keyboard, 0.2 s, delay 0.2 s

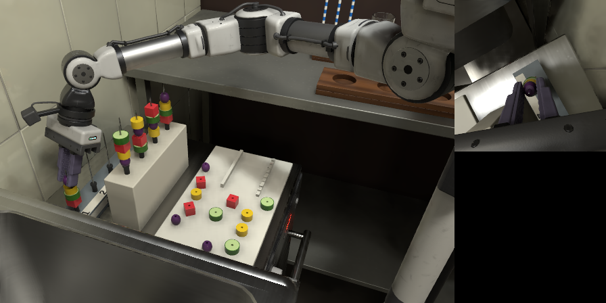R -319 536 631, -22 93 -31, -82 0 58, 19. Base. Camera 664, 1 59 81, 100 -1 0

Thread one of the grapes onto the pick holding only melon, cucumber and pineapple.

> z13
